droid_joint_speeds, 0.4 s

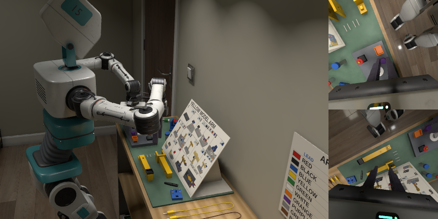R joints 100 70 -91 125 -82 95 -75, 359 -291 956, 0 0 -100, 76 65 0, 40. L joints 93 8 -101 100 91 -79 152, 369 -31 865, 0 0 -100, -87 50 0, 21. Torso joints 341. Base. Camera -361 -1463 1706, 50 77 -40, 85 -53 3

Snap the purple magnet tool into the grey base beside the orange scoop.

[0.00, 0.00, 0.00, 0.00, 0.00, 0.00, 0.00, 0.68, -0.02, 0.01, -0.01, 0.00, -0.02, 0.01, -0.01, 0.92, 0.000, 0.000, 0.000, 0.000]
